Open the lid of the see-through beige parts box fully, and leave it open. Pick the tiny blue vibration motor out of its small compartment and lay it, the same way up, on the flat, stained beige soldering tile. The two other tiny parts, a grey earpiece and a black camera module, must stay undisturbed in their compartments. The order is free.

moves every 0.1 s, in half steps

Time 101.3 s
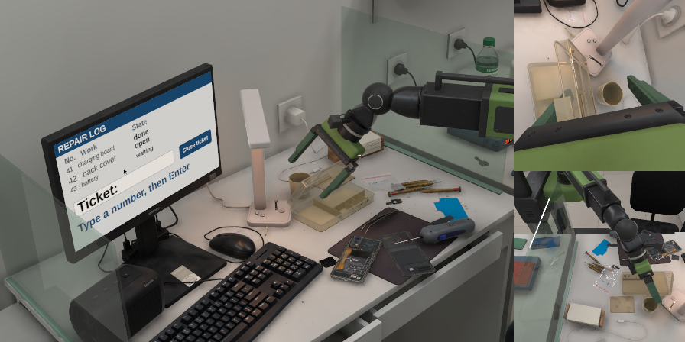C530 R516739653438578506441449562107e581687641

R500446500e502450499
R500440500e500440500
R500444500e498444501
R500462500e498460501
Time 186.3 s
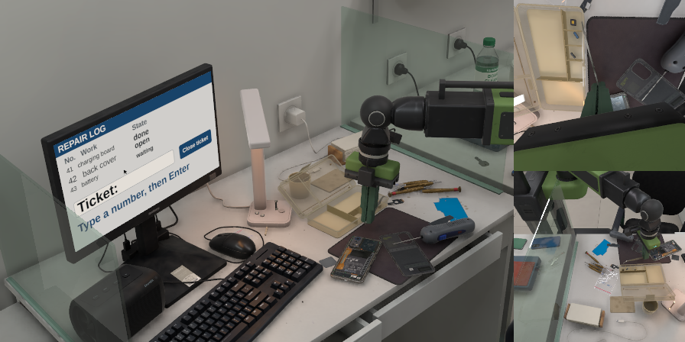C530 R549749619494600497585503448001e577682618

R503500498498540494500
R502500499498524497500
hold
hold
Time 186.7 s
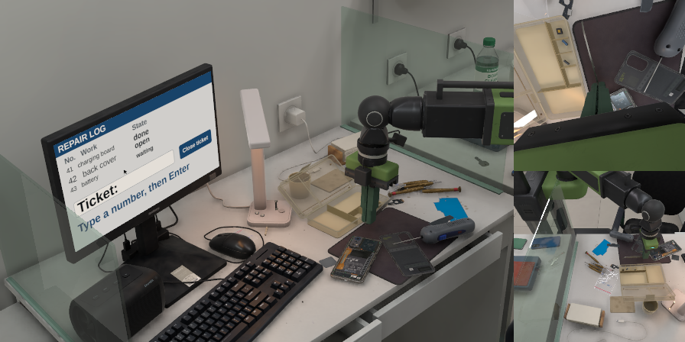C530 R549749619496600496575500434001e576682618

hold
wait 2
R500510500e499510498
R500524500e499524498
R500538500e499538498
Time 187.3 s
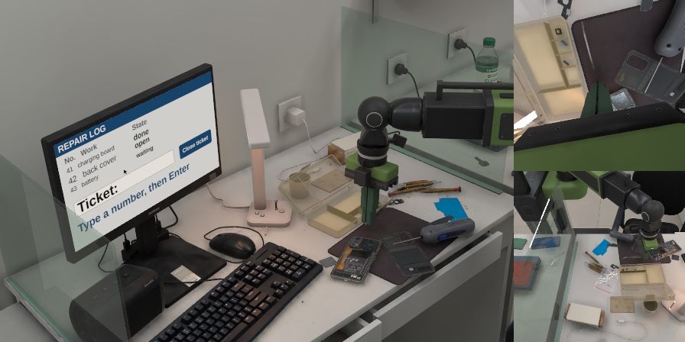C530 R549750619496600496575500433001e576683618

R500540500e499540498
R500530500e499530498
hold
hold
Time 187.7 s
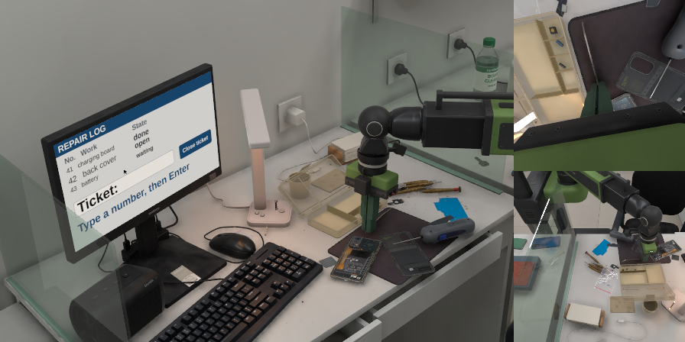C530 R549755619496600496575501434002e576688618

hold
hold
hold
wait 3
R500500500500500500510
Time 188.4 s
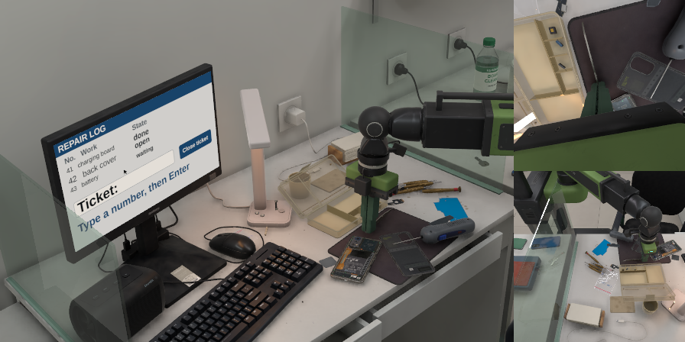C530 R549755619496600496575501434001e576689618

R499500498500500500506
hold
hold
hold
